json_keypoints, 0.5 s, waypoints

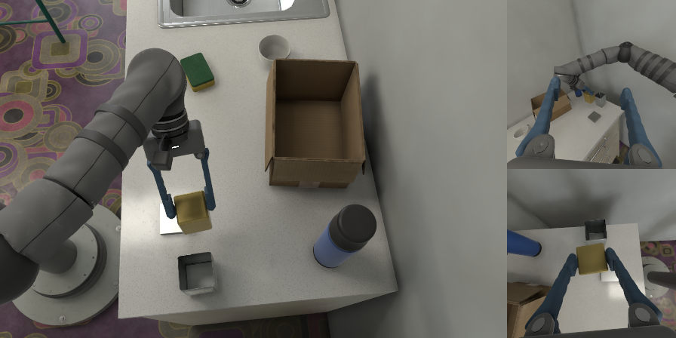R 570 -375 201, -14 -56 -82, -97 25 0, 59. L 358 -60 446, 42 -91 -7, -87 -38 -32, 124. Camera 565 -630 941, 18 33 -93, 89 -45 1
{"right": {"points": [586.7, -307.9, 299.0, 607.8, -384.4, 200.7, 531.5, -364.7, 200.6]}, "left": {"points": [308.3, 48.3, 454.8, 295.7, -87.5, 423.4, 421.0, -33.4, 469.4]}}

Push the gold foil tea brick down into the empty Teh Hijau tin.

{"right": {"points": [551.6, -392.9, 309.4, 563.2, -469.5, 211.5, 498.0, -447.2, 210.6]}, "left": {"points": [308.2, 48.3, 454.8, 295.6, -87.5, 423.4, 420.9, -33.5, 469.5]}}
